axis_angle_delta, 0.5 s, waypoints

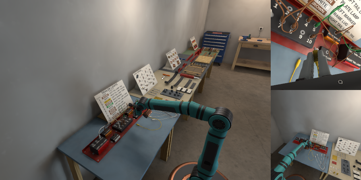R 565 -430 965, 33 -50 -80, 4 -84 54, 11. Base. Camera 584 722 1859, -2 -87 -49, -100 4 -1

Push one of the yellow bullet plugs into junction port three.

position: 11.1 3.8 1.0; rotation: -0.30 0.82 0.49 46.2; gripper: 0.0
base: 0.0 0.0 0.0
